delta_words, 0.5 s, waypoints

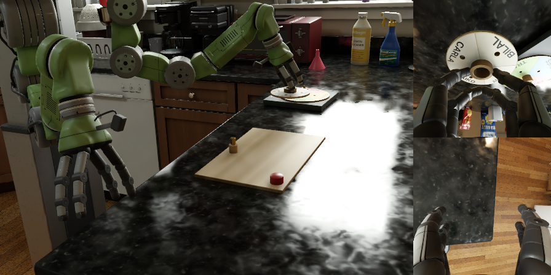R -207 367 694, 18 93 -33, -37 -24 -90, 126, tips 18 -74 147, 18 74 147, -18 74 147, -18 -74 147. L 271 371 1450, 44 90 4, -12 1 99, 35, tips 18 24 146, 18 -27 146, -18 -6 141, -18 6 141. Base. Camera 483, -2 35 94, 100 5 0

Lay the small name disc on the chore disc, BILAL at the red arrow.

R away 1 tipaway 0i500500500m500500500 L right 73 down 4 away 152 cw 4 close 15t500481493i500528490m500506497r500494497 B500500500
